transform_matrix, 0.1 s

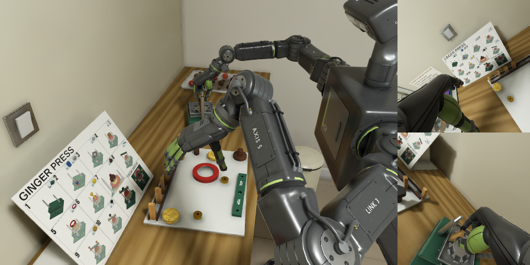R 504 -478 147, 1 1 -100, 99 16 1, 6, tips 16 32 124, 16 61 125, 7 45 63, -10 42 56, -22 41 51. L 449 195 307, 0 0 -100, -100 0 0, 96, tips 15 12 123, 21 -106 124, 4 -106 125, -13 -107 122, -28 -104 102. Base. Camera 385 726 736, 9 -84 -54, -99 -11 -1
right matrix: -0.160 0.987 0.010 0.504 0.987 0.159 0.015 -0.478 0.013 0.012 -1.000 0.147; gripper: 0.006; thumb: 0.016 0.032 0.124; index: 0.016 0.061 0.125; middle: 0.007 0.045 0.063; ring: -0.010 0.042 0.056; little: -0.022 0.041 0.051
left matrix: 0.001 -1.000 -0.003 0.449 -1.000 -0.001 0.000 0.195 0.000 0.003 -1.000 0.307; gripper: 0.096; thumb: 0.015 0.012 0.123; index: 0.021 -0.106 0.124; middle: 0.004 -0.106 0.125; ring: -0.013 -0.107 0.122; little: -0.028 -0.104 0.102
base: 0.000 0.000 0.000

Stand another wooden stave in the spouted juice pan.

right matrix: -0.151 0.989 -0.002 0.505 0.988 0.151 0.011 -0.482 0.011 -0.001 -1.000 0.146; gripper: 0.000; thumb: 0.017 0.046 0.120; index: 0.018 0.047 0.120; ring: -0.011 0.042 0.056; little: -0.021 0.041 0.052
